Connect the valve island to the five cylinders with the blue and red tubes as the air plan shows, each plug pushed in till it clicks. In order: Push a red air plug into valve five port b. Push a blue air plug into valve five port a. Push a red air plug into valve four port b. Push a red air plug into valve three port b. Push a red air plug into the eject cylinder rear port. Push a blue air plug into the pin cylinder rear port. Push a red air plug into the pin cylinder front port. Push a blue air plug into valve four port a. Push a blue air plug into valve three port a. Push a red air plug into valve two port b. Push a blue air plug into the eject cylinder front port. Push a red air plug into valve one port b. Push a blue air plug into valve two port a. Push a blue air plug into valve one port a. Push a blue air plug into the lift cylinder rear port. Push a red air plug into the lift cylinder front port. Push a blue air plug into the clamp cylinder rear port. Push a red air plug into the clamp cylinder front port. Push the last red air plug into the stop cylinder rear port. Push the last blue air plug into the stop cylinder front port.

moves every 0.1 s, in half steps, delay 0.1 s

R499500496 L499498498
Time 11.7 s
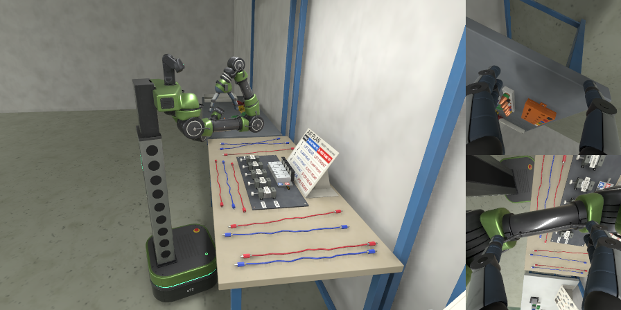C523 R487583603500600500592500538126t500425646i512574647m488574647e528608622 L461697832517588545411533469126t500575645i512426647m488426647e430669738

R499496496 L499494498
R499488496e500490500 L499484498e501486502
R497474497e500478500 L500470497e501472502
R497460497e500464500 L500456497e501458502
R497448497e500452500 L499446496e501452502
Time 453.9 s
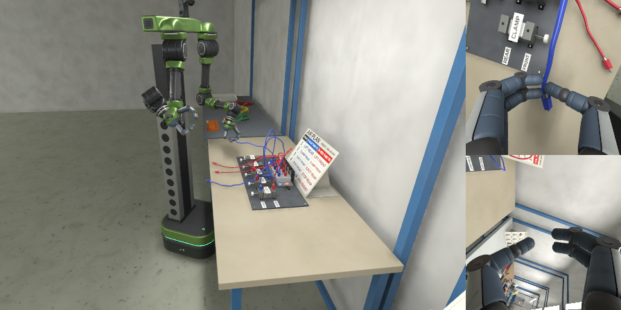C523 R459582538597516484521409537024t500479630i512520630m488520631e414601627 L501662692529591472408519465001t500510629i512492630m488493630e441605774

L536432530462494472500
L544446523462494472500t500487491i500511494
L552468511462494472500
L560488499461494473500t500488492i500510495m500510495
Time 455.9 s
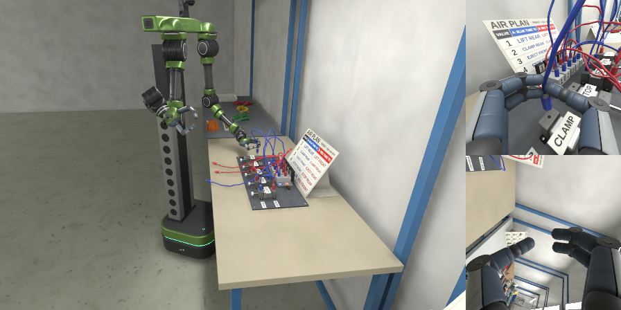C523 R459582538597516484521409537024t500479630i512520630m488520631e414602627 L542666672576506436437525427001t500510629i512492630m488493631e454606761

hold
hold
hold
hold
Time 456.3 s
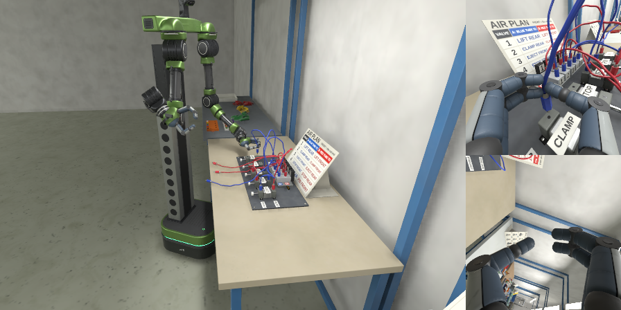C523 R459582538597516484521409537024t500479630i512520630m488520631e414601627 L543666672576506436436525427001t500510629i512492630m488493631e455606760

hold
hold
hold
hold
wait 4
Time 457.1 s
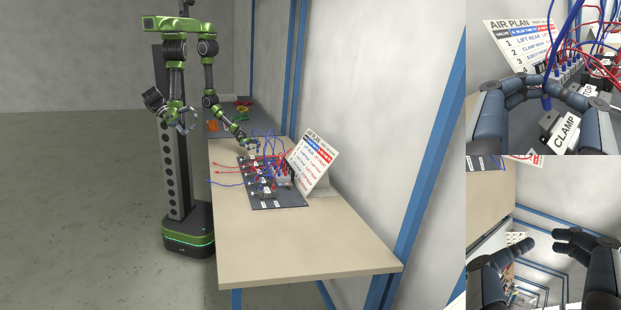C523 R459582538597516484521409537024t500479630i512520630m488520631e414602627 L543666672576506436436525427001t500510629i512492630m488493631e455606760

hold
hold
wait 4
L500508503499500498500
L501518504497498497500
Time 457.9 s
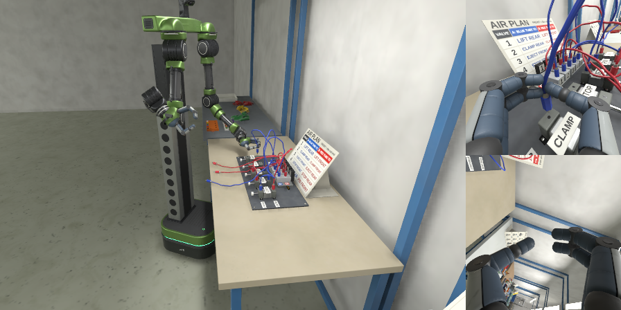C523 R459582538597516484521409537024t500479630i512520630m488520631e414602627 L543666672576506436436525427001t500510629i512492630m488493631e455606760

L501520504
L500514503
L497512503
L497512503
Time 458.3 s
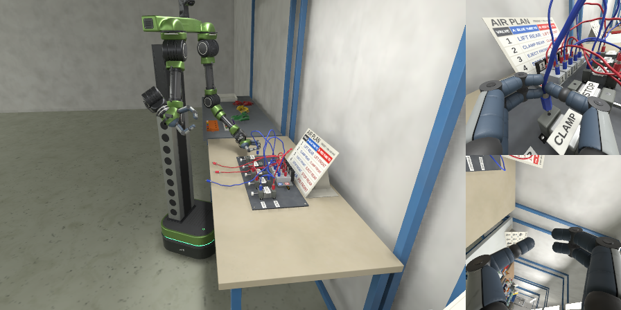C523 R459582538597516484521409537024t500479630i512520630m488520631e414601627 L543669672577504436437525426001t500510629i512492630m488493631e457606758

L498512504
L500512503
L500508503
hold
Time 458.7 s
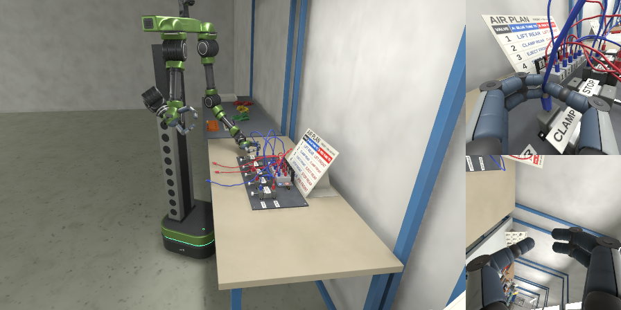C523 R459582538597516484521409537024t500479630i512520630m488520631e414602627 L543671672577504436437525426001t500510629i512492630m488493631e459606757

Lt500492495i500506497m500506496
Lt500490494i500507496m500507495
Lt500489493i500508495m500508495
L498504504t500487491i500510494m500510493
L497510503499500498500t500486490i500511494m500511493
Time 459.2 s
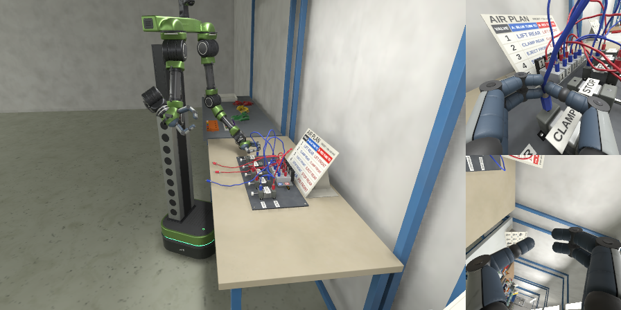C523 R459582538597516484521409537024t500479630i512520630m488520631e414601627 L543671672577504436437525426000t500510629i512492630m488493631e459606757

L495514504496500495500
L495518504
L498520504
L498522504
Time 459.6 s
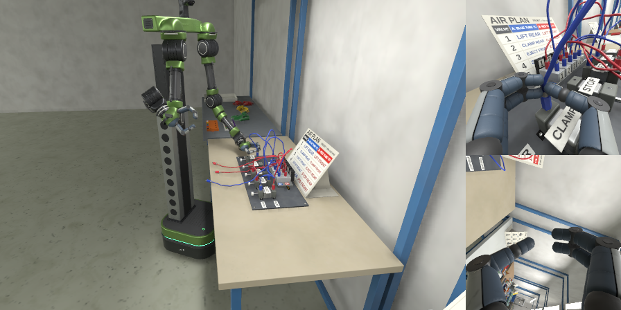C523 R459582538597516484521409537024t500479630i512520630m488520631e414601627 L543673672577501436438525426000t500510628i512492630m488493630e462606755

L497524505
L497518505500500500500
L497514505
L497506505
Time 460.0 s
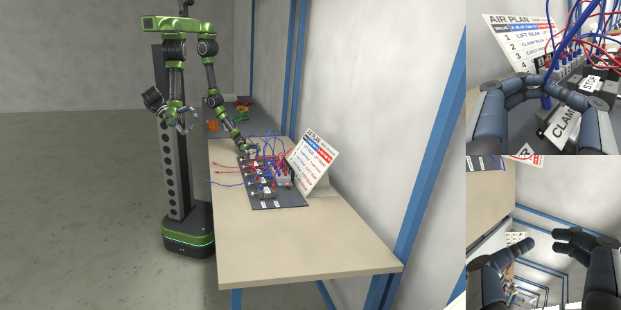C523 R459582538597516484521409537024t500479630i512520630m488520631e414601627 L543675672577500436438525426000t500509628i512492630m488493630e465605753

L497496505
L497490505
L497488505
L497490503
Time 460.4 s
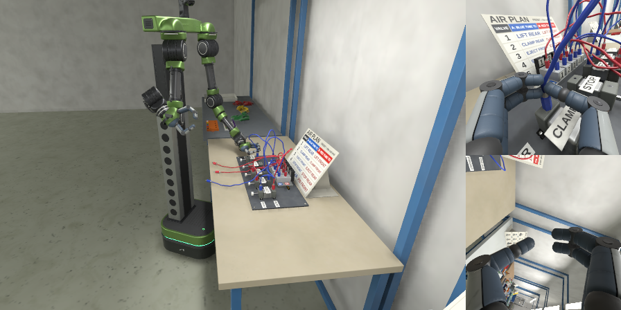C523 R459583538597516484521409537024t500479630i512520630m488520631e414602627 L543674672577501436438525426000t500509628i512492630m488493630e463606755

hold
Lt500488492i500509495m500510494
L498494504t500487491i500510494m500511494
hold
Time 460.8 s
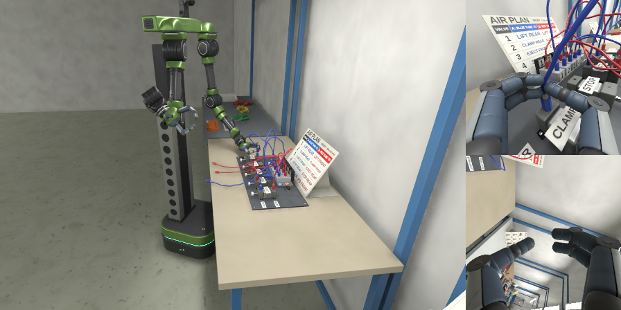C523 R459582538597516484521409537024t500479630i512520630m488520631e414602627 L542673672577501436438525426000t500510629i512492630m488493630e461606755

hold
hold
hold
R506508519506506500500 L495496504t500488492i500509495m500509495
R514520535513514502500 L492498507t500496496i500502498m500502497
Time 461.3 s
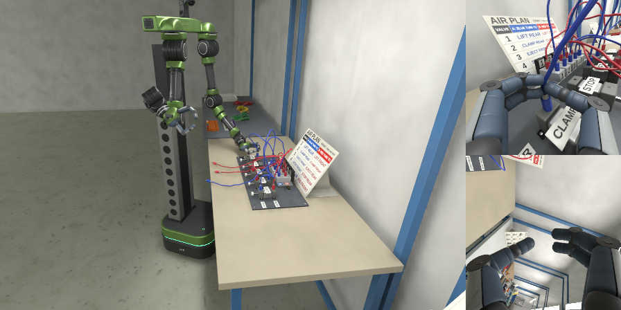C523 R459582538597516484521409536024t500479630i512520630m488520631e414602627 L543673672577501436438525426000t500510629i512492630m488493630e461606756

R524534556520522504500 L491496508t500505500i500494500m500493500
R529542570524528506500 L489496512t500508501i500491501m500490501
R531548579526532506500 L482494518t500508501i500491501m500490501
R531548579529532506500 L471494528500502500500t500504501i500495501m500495501
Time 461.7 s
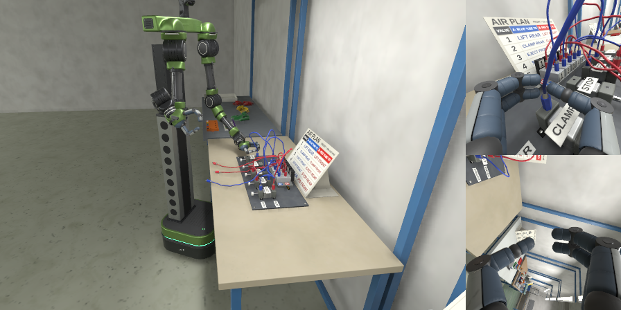C523 R464589547594522473528406521024t500479630i512520630m488520631e416604638 L541672673577501436438525426012t500515629i512486630m488487630e460606757

R531550576529532506500 L451486545501510492500t500505500i500495500m500495500
R530550575529532506500 L433478560501518483500t500503500
R528550576529532506500 L418470573502526477500
R526550576529532506500 L412462579503530473500
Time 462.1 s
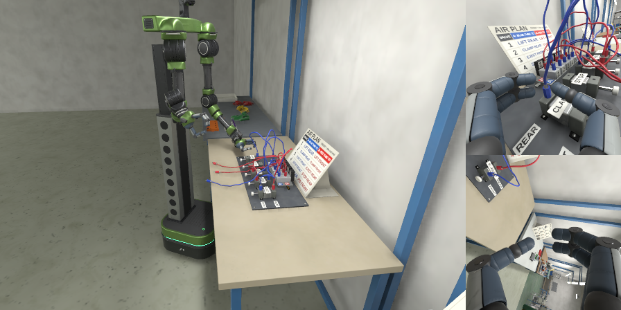C523 R470599560585532459534406498024t500479630i512520630m488520631e416606655 L532670681572497431434529431023t500520629i512481630m488481631e451606762

R523550575529532506500 L410454580505532472500
R521550574529532506500 L416448577505532469500
R520550572529532506500 L433438576507532468500
R518552569528532508500 L457430576508528467500
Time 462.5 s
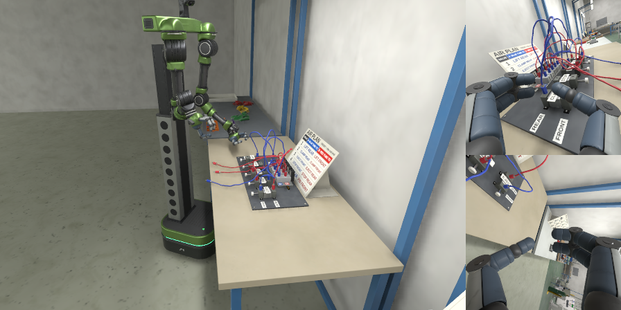C523 R474608573574543449534410474024t500479630i512520630m488520631e412606668 L516661695556488418428543445024t500521630i512480630m488480631e436605766

R516552568528532508500 L491426582512522465500
R515552566529532506500 L522426587515514466500
R515550566529532506500 L546430593519504467500
R513552568529532506500 L557436596522496470500
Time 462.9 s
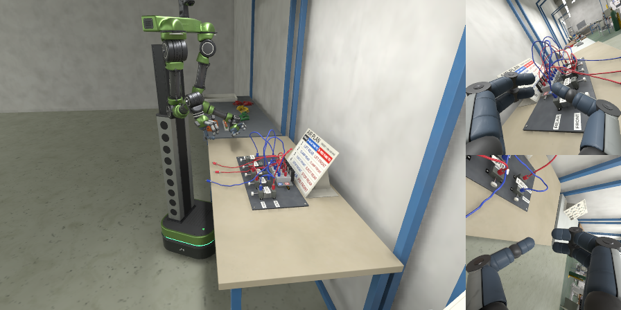C523 R477618585561556444530418451024t500479630i512520630m488520631e405604675 L515648710542486410433562459024t500521630i512480630m488480631e428603759

R513552568531532508500 L559438599523490472500
R510554570531532508500 L559440599525486473500
R508552570529530506500 L558440601525484473500
R506552571529530506500 L556440602525484473500
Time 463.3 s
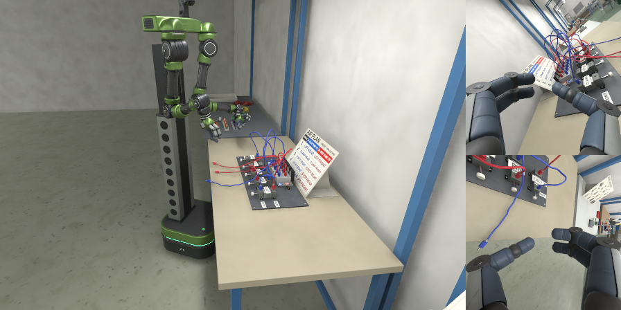C523 R479628597547569444522430432024t500479630i512520630m488520631e399603675 L525638727545492411447578466024t500521630i512480630m488480631e432604753

R503552574529532506500 L553440605526482475500
R501554578529532506500 L552440606526482475500
R498554581529532506500 L549440606526482475500
R495554580529532506500 L549440606526482475500
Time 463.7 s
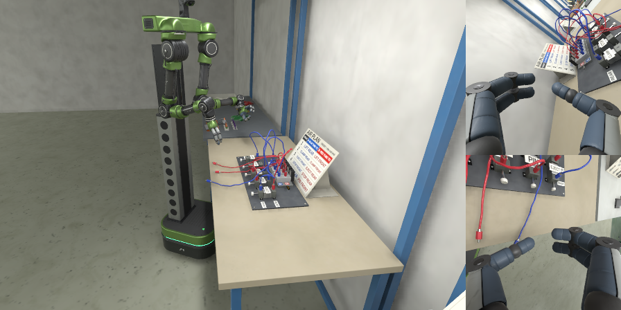C523 R480638611533580449509444418024t500479630i512520630m488520631e394603673 L535627746554499416463589475024t500521630i512480630m488480631e437605752

R494552582529534506500 L546440606527482477500
R491552582528534505500 L543440605527482477500
R490552583530534504500 L540440605529482478500
R488554581530534504500 L538440605527482479500
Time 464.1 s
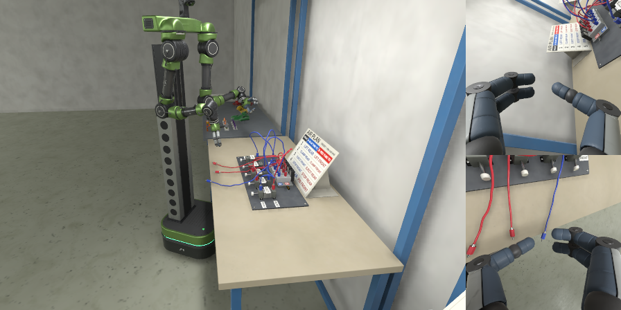C523 R479648626520589458493459409024t500479630i512520630m488520631e390602671 L543617765563505422478597488024t500521630i512480630m488480631e445606755

R488554581531534505500 L536438606528484481500
R488554581529532506500 L533438606528486481500
R490556580529532506500 L533436606528486481500
R490558577528532505500 L532438604528484484500
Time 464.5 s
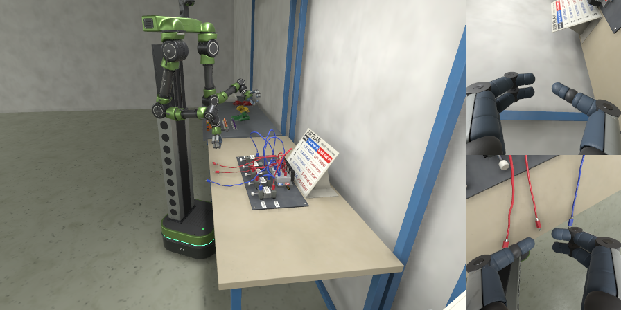C523 R477658641509596472474475407024t500479630i512520630m488520631e386601668 L550606784570510430490599504024t500521630i512480630m488480631e454606762

R490564574528534505500 L532436604528484484500
R492568570526534506500 L529436604528484484500
R491570563526532506500 L529436604530486482500
R493566553524528506500 L529438604528486484500
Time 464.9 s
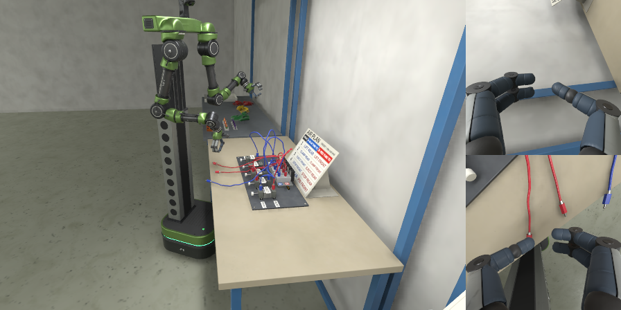C523 R475670655500599487456488411024t500479630i512520630m488520631e383600665 L556595804578514439500598521024t500521630i512480630m488480631e462605772

R493554541518522503500 L528442594527486485500
R494540529513514502500 L525446584524488488500
R496524517507508502500 L518458564521490490500
L511468546515492493500
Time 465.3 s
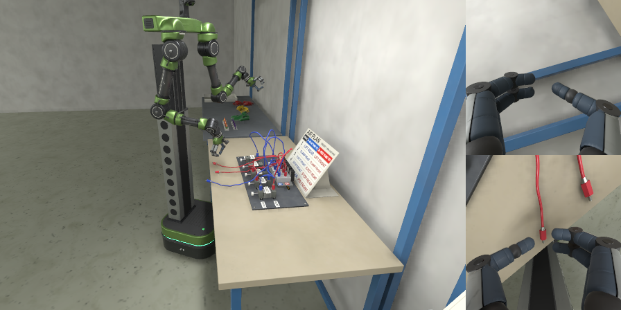C523 R474679662497600498445496417024t500479630i512520630m488520631e384601663 L562585821583516447506593537024t500521630i512480630m488480631e469603782

L504482526
hold
hold
hold
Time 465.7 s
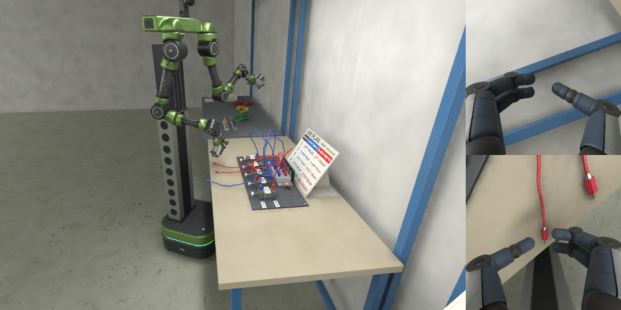C523 R474680663496600498444496417024t500479630i512520630m488520631e384601662 L563583826585516450507591541024t500521630i512480630m488480631e471601786

hold
hold
R497500497 L496496495
R498500494 L495496494
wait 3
